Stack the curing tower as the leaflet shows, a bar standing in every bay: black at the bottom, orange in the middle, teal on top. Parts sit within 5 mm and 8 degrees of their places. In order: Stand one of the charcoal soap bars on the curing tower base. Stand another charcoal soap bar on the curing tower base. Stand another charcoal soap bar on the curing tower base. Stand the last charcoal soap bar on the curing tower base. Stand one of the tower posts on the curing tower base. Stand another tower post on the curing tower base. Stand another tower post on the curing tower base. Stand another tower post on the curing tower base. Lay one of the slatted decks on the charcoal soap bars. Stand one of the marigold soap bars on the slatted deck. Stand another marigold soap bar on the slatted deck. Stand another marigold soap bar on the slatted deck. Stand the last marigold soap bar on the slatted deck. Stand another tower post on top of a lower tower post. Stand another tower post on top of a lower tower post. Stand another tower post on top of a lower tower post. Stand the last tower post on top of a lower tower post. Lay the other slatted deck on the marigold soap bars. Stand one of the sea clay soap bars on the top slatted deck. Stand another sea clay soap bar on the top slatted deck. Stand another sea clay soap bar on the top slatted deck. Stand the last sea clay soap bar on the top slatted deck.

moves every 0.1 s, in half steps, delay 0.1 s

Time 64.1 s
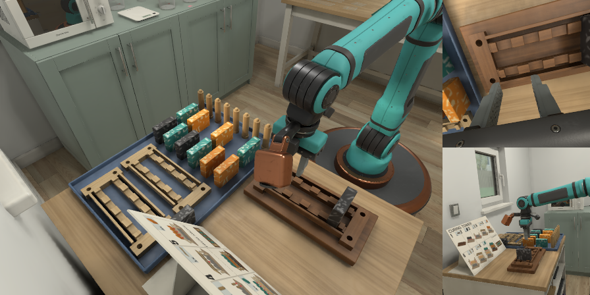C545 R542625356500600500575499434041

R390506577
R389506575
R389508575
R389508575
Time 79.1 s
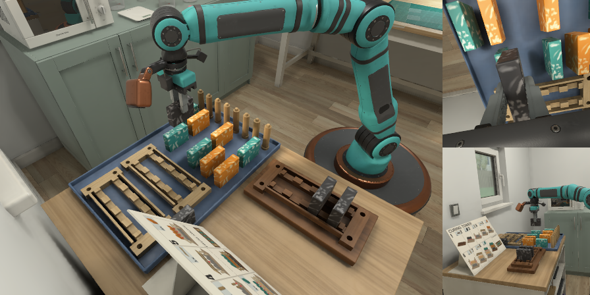C545 R473616406500600500575500433024

R612492427
R614498425
R615504427
R614506425
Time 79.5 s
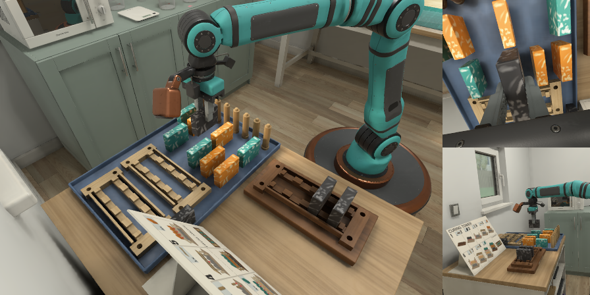C545 R492615394500600500575500433024

R612510427
R612514427
R612518427
R613518428498498501500
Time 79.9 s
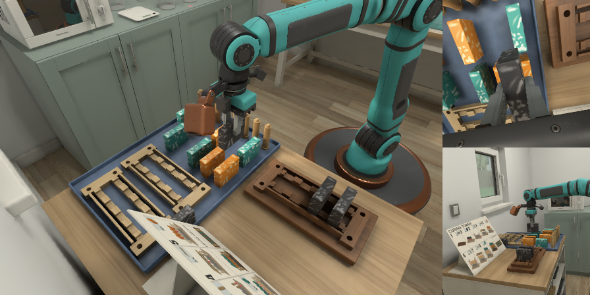C545 R511617381500600500575500433024

R610522428
R610524428
R610528428
R609530429
